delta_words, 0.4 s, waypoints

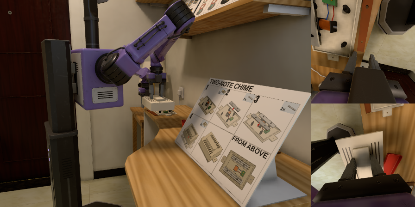R 5 188 1107, 0 100 1, 95 -1 31, 41. L -60 304 1394, 0 100 0, -93 0 -36, 38. Base. Camera 334, 0 20 98, 100 -1 0

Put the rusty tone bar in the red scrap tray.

R right 0 close 10 L right 11 up 12 near 19 ccw 5 open 1 B500500500
